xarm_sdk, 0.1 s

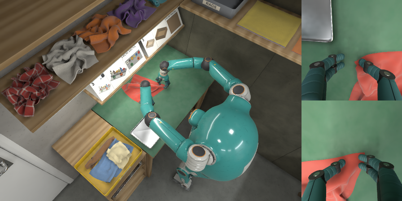R 559 -229 17, 0 0 -100, -99 -13 0, 30, tips 0 -24 145, 12 24 146, -12 24 146. L 540 -13 20, -8 -1 -100, 100 1 -8, 34, tips 0 26 146, 12 -25 147, -12 -25 147. Base. Camera 41 611 1422, 31 -41 -86, -78 -62 1
right.set_servo_cartesian([559.3, -229.0, 17.2, -179.9, 0.2, -82.8])
right.set_gripper_position(205)
right.move_thumb(0.0, -23.8, 144.9)
right.move_index(11.5, 23.9, 146.2)
right.move_middle(-11.5, 23.5, 146.1)
left.set_servo_cartesian([540.0, -12.9, 19.6, -175.4, 0.4, 90.5])
left.set_gripper_position(226)
left.move_thumb(0.0, 25.6, 145.6)
left.move_index(11.5, -25.0, 146.8)
left.move_middle(-11.5, -25.0, 146.8)
base.move(0.0, 0.0, 0.0)

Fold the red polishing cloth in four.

right.set_servo_cartesian([557.1, -229.3, 15.6, -179.9, 0.2, -82.7])
right.set_gripper_position(158)
right.move_thumb(0.0, -20.1, 143.5)
right.move_index(11.5, 21.3, 145.5)
right.move_middle(-11.5, 21.0, 145.4)
left.set_servo_cartesian([539.8, -12.9, 17.6, -175.0, 0.3, 90.4])
left.set_gripper_position(238)
left.move_thumb(0.0, 28.1, 146.5)
left.move_index(11.5, -25.1, 146.7)
left.move_middle(-11.5, -25.1, 146.7)
base.move(-0.1, -0.1, 0.0)
